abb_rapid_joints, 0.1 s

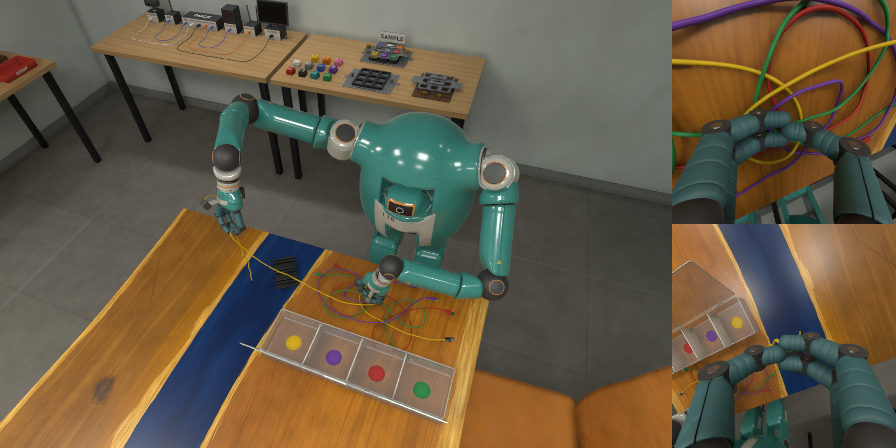R joints 80 104 -52 108 -79 83 -38, 447 -429 1094, 29 -1 -96, -39 -92 -11, 0, tips 0 -6 129, 12 3 130, -12 1 129. L joints 53 24 -60 108 54 -82 161, 319 -60 766, -5 -34 -94, -16 -93 34, 0, tips 0 6 128, 12 -2 129, -12 -2 129. Torso joints 468. Base. Camera 1056 182 2017, -60 -28 -75, -37 93 -4
T_ROB_R: MoveAbsJ [79.5,103.8,-52.3,108.0,-79.2,83.1,-38.1], vmax, fine, tool0;
T_ROB_R: g_MoveTo 0.0;
T_ROB_R: Set_thumb [0.0,-6.3,129.1];
T_ROB_R: Set_index [11.5,3.4,130.0];
T_ROB_R: Set_middle [-11.5,1.2,129.3];
T_ROB_L: MoveAbsJ [53.2,24.1,-60.4,108.2,53.8,-82.5,161.0], vmax, fine, tool0;
T_ROB_L: g_MoveTo 0.0;
T_ROB_L: Set_thumb [0.0,6.0,128.2];
T_ROB_L: Set_index [11.5,-1.8,129.4];
T_ROB_L: Set_middle [-11.5,-2.0,129.2];
Set_torso [468.2];
Set_base [0.0,0.0,0.0];

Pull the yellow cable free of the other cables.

T_ROB_R: MoveAbsJ [80.7,103.7,-50.7,108.6,-79.1,82.9,-40.8], vmax, fine, tool0;
T_ROB_R: Set_thumb [0.0,-1.7,125.8];
T_ROB_R: Set_index [11.5,-0.2,127.6];
T_ROB_R: Set_middle [-11.5,-1.0,127.9];
T_ROB_L: MoveAbsJ [53.0,24.0,-60.5,107.9,53.8,-82.1,160.8], vmax, fine, tool0;
T_ROB_L: Set_thumb [0.0,3.5,126.8];
T_ROB_L: Set_index [11.5,-0.7,129.1];
T_ROB_L: Set_middle [-11.5,-0.2,128.3];
Set_base [0.0,0.1,0.0];
